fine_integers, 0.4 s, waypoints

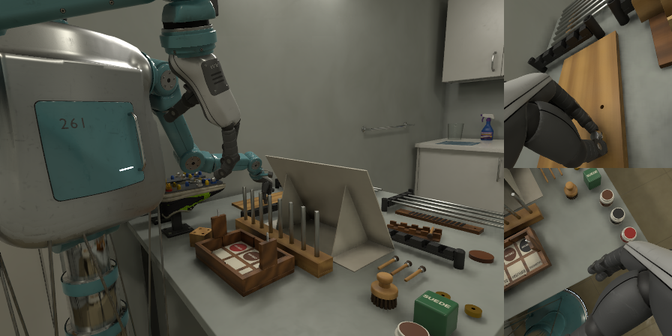R 413 -6 378, -72 23 -65, 69 19 -70, 96, tips 15 -12 123, 21 106 124, 4 106 125. L 82 757 30, 0 0 -100, 11 -99 0, 4, tips 15 -32 124, 16 -58 126, 7 -45 62. Base. Camera 723 -327 416, -54 82 -18, 84 54 -4
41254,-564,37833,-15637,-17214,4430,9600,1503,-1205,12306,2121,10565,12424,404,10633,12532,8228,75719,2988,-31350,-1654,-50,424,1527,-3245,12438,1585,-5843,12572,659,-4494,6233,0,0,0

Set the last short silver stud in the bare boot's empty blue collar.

41239,-577,37854,-15637,-17214,4429,9600,1500,-1198,12309,2123,10560,12426,403,10630,12534,7151,76075,18107,-30668,-6834,-25,0,1631,-4583,12034,1793,-4549,12135,657,-4493,6216,2,-24,1
